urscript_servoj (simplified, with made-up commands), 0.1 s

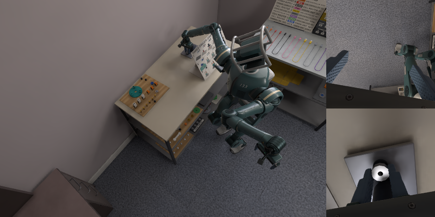R joints 80 116 -113 67 -71 65 -77, 64 -740 45, -2 3 -100, 38 -93 -3, 27. L joints 104 -7 63 101 69 115 79, 314 475 378, 0 0 -100, 0 -100 0, 110. Torso joints 377. Base. Camera 800 590 1548, -13 -51 -85, -87 47 -15
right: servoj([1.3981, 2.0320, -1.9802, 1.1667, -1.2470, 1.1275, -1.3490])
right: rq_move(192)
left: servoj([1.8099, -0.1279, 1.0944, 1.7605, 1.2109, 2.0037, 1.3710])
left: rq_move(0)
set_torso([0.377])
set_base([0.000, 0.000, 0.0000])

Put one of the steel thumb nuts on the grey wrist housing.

right: servoj([1.4004, 2.0292, -1.9928, 1.1664, -1.2439, 1.1249, -1.3485])
right: rq_move(213)
left: servoj([1.8104, -0.1298, 1.0929, 1.7616, 1.2095, 2.0044, 1.3709])
set_base([0.000, 0.000, -0.0002])
